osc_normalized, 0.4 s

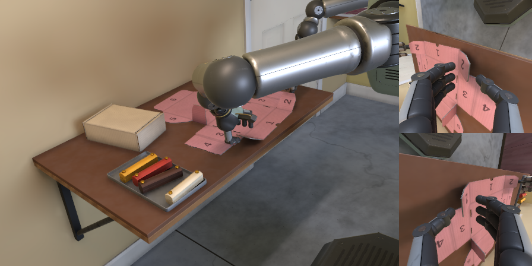R 484 -193 65, -2 62 -79, -4 79 62, 40, tips 0 -29 145, 23 28 146, 0 28 146, -23 28 146. L 471 176 63, 2 -62 -79, -4 79 -62, 39, tips 0 29 145, 23 -28 147, 0 -28 147, -23 -28 147. Base. Camera -146 1100 695, 57 -66 -49, -79 -61 -8

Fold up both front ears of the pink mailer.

[0.005, -0.026, -0.146, 0.000, 0.000, 0.000, 0.36, 0.000, 0.000, 0.000, 0.000, 0.000, 0.000, 0.000, 0.000, 0.000, 0.000, 0.000, 0.000, -0.002, -0.048, -0.140, 0.000, 0.000, 0.000, 0.38, 0.000, 0.000, 0.000, 0.000, 0.000, 0.000, 0.000, 0.000, 0.000, 0.000, 0.000, 0.000, 0.000, 0.000, 0.000]
